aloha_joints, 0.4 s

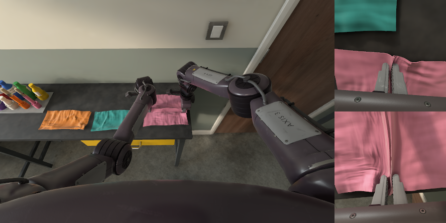R joints 73 0 -115 33 -61 11 39, 591 -96 864, 0 0 -100, 100 1 0, 8. L joints 32 -12 -11 50 33 -82 -107, 587 104 863, 0 0 -100, 100 1 0, 5. Torso joints 872. Base. Head 0 57. Camera 125 0 1570, 54 0 -84, 0 -100 0
[0.562, -0.208, -0.184, 0.867, 0.575, -1.431, -1.870, 0.05, 1.276, 0.008, -2.014, 0.577, -1.066, 0.186, 0.677, 0.08, 0.872, 0.000, 0.000, 0.000, 0.000, 1.002]

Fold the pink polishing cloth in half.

[0.555, -0.192, -0.217, 0.923, 0.595, -1.486, -1.873, 0.00, 1.312, 0.054, -1.984, 0.669, -1.093, 0.155, 0.700, 0.00, 0.872, 0.000, 0.000, 0.000, 0.001, 1.001]
